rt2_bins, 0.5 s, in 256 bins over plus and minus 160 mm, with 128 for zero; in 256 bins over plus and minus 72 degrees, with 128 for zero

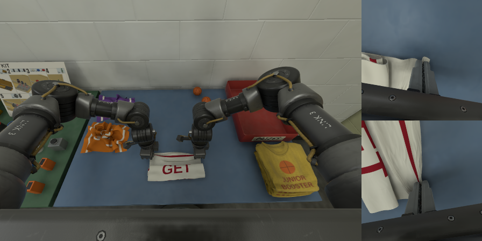R 415 -79 814, 0 0 -100, 100 4 0, 3. L 414 144 814, 0 0 -100, 100 -5 0, 2. Base. Head 0 54. Camera 122 0 1509, 58 0 -81, 0 -100 0

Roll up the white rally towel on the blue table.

0 130 129 142 128 127 128 243 130 128 142 128 127 129 251 128 128 128 128 128
